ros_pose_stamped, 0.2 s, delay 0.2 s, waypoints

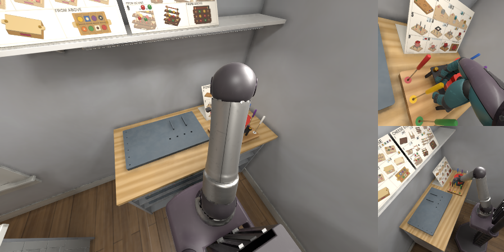R 459 -313 197, 3 -4 -100, 69 -72 5, 22, tips 15 27 124, 23 64 126, 6 64 125, -10 41 66, -22 39 59. Base. Camera 14 122 832, 60 -26 -76, -39 -92 0
pose: {position: {x: 0.4590, y: -0.3128, z: 0.1968}, orientation: {x: 0.928, y: 0.371, z: 0.008, w: 0.026}}
gripper: {position: 0.0217}
thumb: {thumb_x: 0.0151, thumb_y: 0.0270, thumb_z: 0.1240}
index: {index_x: 0.0234, index_y: 0.0637, index_z: 0.1256}
middle: {middle_x: 0.0063, middle_y: 0.0637, middle_z: 0.1254}
ring: {ring_x: -0.0098, ring_y: 0.0405, ring_z: 0.0665}
little: {little_x: -0.0215, little_y: 0.0387, little_z: 0.0594}
base: {forward: 0.0000, left: 0.0000, turn_left: 0.000}

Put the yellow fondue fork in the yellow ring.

pose: {position: {x: 0.4593, y: -0.3130, z: 0.1928}, orientation: {x: 0.928, y: 0.371, z: 0.009, w: 0.027}}
gripper: {position: 0.0093}
thumb: {thumb_x: 0.0151, thumb_y: 0.0319, thumb_z: 0.1240}
index: {index_x: 0.0234, index_y: 0.0547, index_z: 0.1256}
middle: {middle_x: 0.0063, middle_y: 0.0558, middle_z: 0.1255}
ring: {ring_x: -0.0099, ring_y: 0.0399, ring_z: 0.0660}
little: {little_x: -0.0212, little_y: 0.0389, little_z: 0.0595}
base: {forward: -0.0001, left: 0.0004, turn_left: 0.000}
